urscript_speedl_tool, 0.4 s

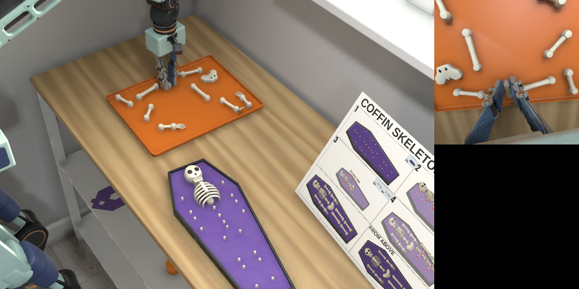R -133 1102 1348, 0 100 1, -73 1 -68, 17. Base. Camera 1930, 0 71 70, 100 -1 0

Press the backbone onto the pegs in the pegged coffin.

speedl(in_tool([0.000, 0.000, 0.000, 0.00, 0.00, 0.00]), a=5)
rq_move(237)
set_base([0.000, 0.000, 0.000])
